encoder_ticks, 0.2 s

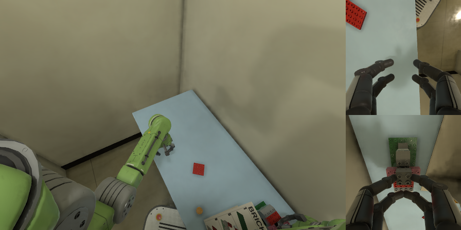R joints 74 -34 46 84 145 123 -62, 189 -450 134, 12 9 -99, -60 80 0, 25, tips 19 -19 146, 18 22 146, -18 5 141, -18 -5 141. L joints -11 -29 70 45 33 -105 -16, 433 125 127, 0 0 -100, -49 87 0, 40, tips 19 28 146, 18 -28 146, -18 -27 146, -18 28 146. Torso joints 836. Base. Camera 103 12 933, 57 10 -81, 17 -99 0
2890,1664,2570,3005,3702,3447,1341,25,19,-19,146,18,22,146,-18,5,141,-18,-5,141,1917,1721,2848,2560,2426,856,1866,40,19,28,146,18,-28,146,-18,-27,146,-18,28,146,836,0,0,2048

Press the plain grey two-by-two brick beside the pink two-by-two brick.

2884,1676,2555,2993,3708,3428,1356,10,19,9,132,18,-19,124,-18,-15,128,-18,16,128,1917,1721,2848,2560,2426,856,1866,40,19,28,146,18,-29,146,-18,-27,146,-18,28,146,836,0,0,2048
